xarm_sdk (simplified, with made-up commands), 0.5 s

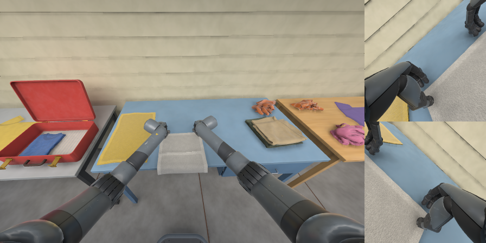R 734 -113 843, 4 1 -100, 97 22 4, 34, tips 17 21 124, 26 72 125, 6 73 125, -15 72 121. L 716 133 847, 6 -2 -100, -99 12 -6, 34, tips 17 -21 124, 26 -72 125, 6 -72 125, -15 -72 121. Base. Head 0 43. Camera 133 0 1508, 73 0 -68, 0 -100 0
right.set_servo_cartesian([733.8, -112.9, 843.1, 177.8, -0.2, 102.7])
right.set_gripper_position(304)
right.move_thumb(17.1, 21.3, 123.5)
right.move_index(25.8, 71.6, 124.8)
right.move_middle(5.6, 72.5, 124.9)
right.move_ring(-14.8, 72.3, 121.1)
left.set_servo_cartesian([716.3, 133.2, 846.8, -176.3, -0.7, -96.9])
left.set_gripper_position(305)
left.move_thumb(16.8, -21.2, 124.0)
left.move_index(25.8, -72.4, 124.8)
left.move_middle(5.6, -71.9, 125.1)
left.move_ring(-14.8, -72.1, 121.0)
base.move(0.0, 0.0, 0.0)
head.move(0.0, 43.0)

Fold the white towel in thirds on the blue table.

right.set_servo_cartesian([734.3, -111.7, 834.9, 177.7, -0.2, 102.7])
right.set_gripper_position(302)
right.move_thumb(16.9, 20.9, 123.5)
right.move_index(25.9, 71.5, 124.8)
right.move_middle(5.6, 72.8, 124.8)
right.move_ring(-14.9, 72.4, 121.1)
left.set_servo_cartesian([716.7, 133.3, 837.0, -176.3, -0.7, -96.9])
left.set_gripper_position(304)
left.move_thumb(16.9, -21.3, 124.0)
left.move_index(25.9, -72.2, 124.8)
left.move_middle(5.6, -72.4, 124.7)
left.move_ring(-14.8, -72.2, 121.0)
